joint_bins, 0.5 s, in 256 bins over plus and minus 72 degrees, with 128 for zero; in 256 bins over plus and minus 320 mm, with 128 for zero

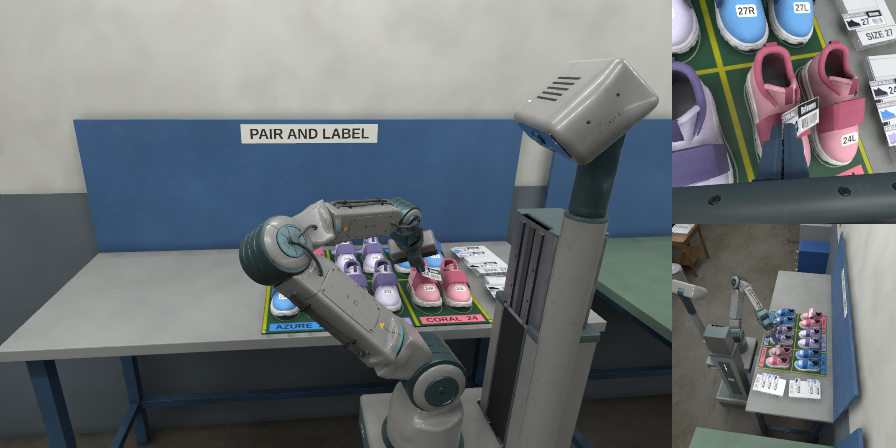R joints -7 51 -130 139 48 45 -50, -14 -330 106, -39 -46 -79, -92 22 32, 0. Torso joints 297. Base. Camera 304 646 585, -9 -94 -34, -100 9 1

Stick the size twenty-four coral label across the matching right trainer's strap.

124 94 118 125 138 139 102 49 128 128 128 128
